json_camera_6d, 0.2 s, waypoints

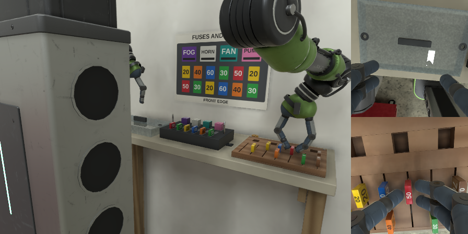R 349 84 678, -2 98 22, 84 13 -53, 15, tips 0 -16 145, 12 15 146, -12 15 146. L -178 -77 949, 0 97 25, 84 14 -53, 80, tips 0 50 145, 12 -48 147, -12 -48 147. Base. Camera 1118, 1 -98 -22
{"right": {"position": [0.349, 0.084, 0.678], "rotation": [0.547, -0.174, 0.819, 0.837, 0.132, -0.532], "gripper": 0.015, "thumb": [0.000, -0.016, 0.145], "index": [0.012, 0.015, 0.146], "middle": [-0.012, 0.015, 0.146]}, "left": {"position": [-0.178, -0.077, 0.949], "rotation": [0.548, -0.212, 0.809, 0.836, 0.141, -0.530], "gripper": 0.080, "thumb": [0.000, 0.050, 0.145], "index": [0.012, -0.048, 0.147], "middle": [-0.012, -0.048, 0.147]}, "base": [0.000, 0.000, 0.000]}

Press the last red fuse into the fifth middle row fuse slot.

{"right": {"position": [0.349, 0.085, 0.679], "rotation": [0.547, -0.174, 0.819, 0.837, 0.131, -0.532], "gripper": 0.015, "thumb": [0.000, -0.016, 0.145], "index": [0.012, 0.015, 0.146], "middle": [-0.012, 0.015, 0.146]}, "left": {"position": [-0.178, -0.077, 0.949], "rotation": [0.548, -0.213, 0.809, 0.836, 0.141, -0.530], "gripper": 0.081, "thumb": [0.000, 0.049, 0.146], "index": [0.012, -0.048, 0.147], "middle": [-0.012, -0.048, 0.147]}, "base": [0.000, 0.000, 0.000]}
